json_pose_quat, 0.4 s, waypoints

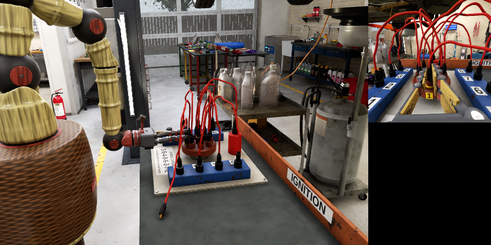R 514 236 121, 98 20 -4, 20 -98 2, 13. Base. Camera 479 -814 548, 3 94 -34, 100 -5 -4
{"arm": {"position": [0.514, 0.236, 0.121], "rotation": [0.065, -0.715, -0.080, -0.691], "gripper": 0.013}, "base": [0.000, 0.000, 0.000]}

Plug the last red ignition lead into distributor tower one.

{"arm": {"position": [0.510, 0.234, 0.123], "rotation": [0.061, -0.718, -0.082, -0.689], "gripper": 0.028}}
